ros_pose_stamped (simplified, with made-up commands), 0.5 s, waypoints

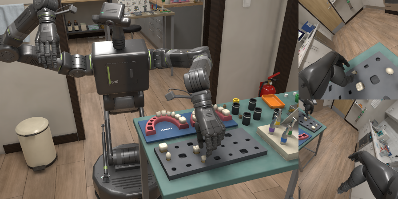R 379 -256 286, 0 0 -100, 100 0 0, 96, tips 15 -12 123, 21 106 124, 4 106 125, -13 107 122, -28 104 102. L 756 223 70, -1 0 -100, -99 -15 1, 17, tips 15 -24 124, 15 -70 126, 6 -44 74, -10 -40 66, -22 -39 59. Base. Camera 1396 -35 617, -87 12 -47, 15 99 -4
right_pose: {position: {x: 0.3791, y: -0.2562, z: 0.2861}, orientation: {x: -0.707, y: -0.707, z: 0.001, w: 0.001}}
right_gripper: {position: 0.0960}
right_thumb: {thumb_x: 0.0150, thumb_y: -0.0121, thumb_z: 0.1231}
right_index: {index_x: 0.0211, index_y: 0.1057, index_z: 0.1242}
right_middle: {middle_x: 0.0040, middle_y: 0.1063, middle_z: 0.1253}
right_ring: {ring_x: -0.0125, ring_y: 0.1067, ring_z: 0.1216}
right_little: {little_x: -0.0281, little_y: 0.1044, little_z: 0.1022}
left_pose: {position: {x: 0.7559, y: 0.2232, z: 0.0701}, orientation: {x: 0.759, y: -0.651, z: -0.003, w: 0.001}}
left_gripper: {position: 0.0174}
left_thumb: {thumb_x: 0.0148, thumb_y: -0.0242, thumb_z: 0.1240}
left_index: {index_x: 0.0150, index_y: -0.0696, index_z: 0.1255}
left_middle: {middle_x: 0.0064, middle_y: -0.0437, middle_z: 0.0738}
left_ring: {ring_x: -0.0098, ring_y: -0.0405, ring_z: 0.0659}
left_little: {little_x: -0.0217, little_y: -0.0391, little_z: 0.0592}
base: {forward: 0.0000, left: 0.0000, turn_left: 0.000}

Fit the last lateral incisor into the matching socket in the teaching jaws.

right_pose: {position: {x: 0.3787, y: -0.2564, z: 0.2862}, orientation: {x: -0.707, y: -0.707, z: 0.001, w: 0.002}}
right_thumb: {thumb_x: 0.0149, thumb_y: -0.0120, thumb_z: 0.1231}
right_ring: {ring_x: -0.0126, ring_y: 0.1067, ring_z: 0.1216}
left_pose: {position: {x: 0.7568, y: 0.2226, z: 0.0456}, orientation: {x: 0.759, y: -0.651, z: -0.002, w: -0.001}}
left_gripper: {position: 0.0120}
left_thumb: {thumb_x: 0.0148, thumb_y: -0.0282, thumb_z: 0.1240}
left_index: {index_x: 0.0150, index_y: -0.0636, index_z: 0.1255}
left_middle: {middle_x: 0.0064, middle_y: -0.0440, middle_z: 0.0733}
left_ring: {ring_x: -0.0099, ring_y: -0.0406, ring_z: 0.0659}
left_little: {little_x: -0.0214, little_y: -0.0390, little_z: 0.0589}
base: {forward: 0.0000, left: 0.0002, turn_left: 0.000}
